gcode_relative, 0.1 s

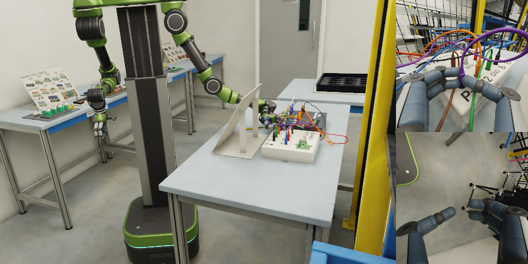R 256 -222 907, 55 1 -84, 84 0 55, 20, tips 0 -19 129, 12 18 130, -12 18 131. L 333 703 934, 93 34 -10, 34 -94 -6, 3, tips 0 9 126, 12 -11 131, -12 -10 131. Base. Camera 1785 285 1505, -93 0 -36, 3 100 -7

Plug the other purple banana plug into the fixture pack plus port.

T1 G91 G1 X0.0 Y0.0 Z0.0 A0.0 B0.0 C0.0 S20.4
T2 G91 G1 X-0.1 Y0.2 Z2.2 A0.0 B0.0 C0.0 S0.0
